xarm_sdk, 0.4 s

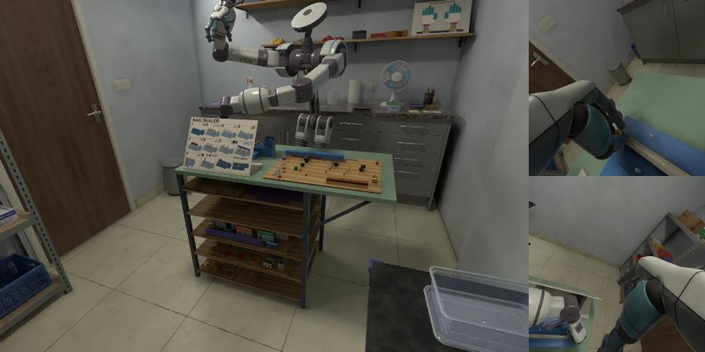R 649 -221 1494, 0 0 -100, 100 0 0, 119, tips 21 -14 152, 30 130 154, 6 130 155. L 694 -236 915, 1 1 -100, 24 97 1, 8, tips 22 -42 152, 34 -71 154, 8 -71 154. Base. Camera 1834 1043 1395, -70 -58 -41, -63 78 -4
right.set_servo_cartesian([649.4, -221.1, 1494.3, 180.0, -0.1, 90.1])
right.set_gripper_position(850)
right.move_thumb(21.3, -13.6, 151.9)
right.move_index(30.0, 129.6, 153.6)
right.move_middle(5.7, 130.3, 154.5)
left.set_servo_cartesian([693.6, -235.6, 915.2, 179.5, 0.6, 165.9])
left.set_gripper_position(60)
left.move_thumb(21.8, -42.4, 152.4)
left.move_index(33.9, -71.1, 154.4)
left.move_middle(8.4, -71.5, 153.8)
base.move(0.0, 0.0, 0.0)

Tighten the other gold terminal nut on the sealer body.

right.set_servo_cartesian([649.5, -220.7, 1494.6, 180.0, -0.1, 90.1])
right.move_thumb(21.2, -13.5, 151.9)
left.set_servo_cartesian([693.1, -236.2, 912.0, 180.2, 1.9, 193.8])
left.set_gripper_position(88)
left.move_thumb(22.3, -40.7, 152.6)
left.move_index(34.0, -73.2, 154.3)
left.move_middle(8.5, -73.8, 154.0)
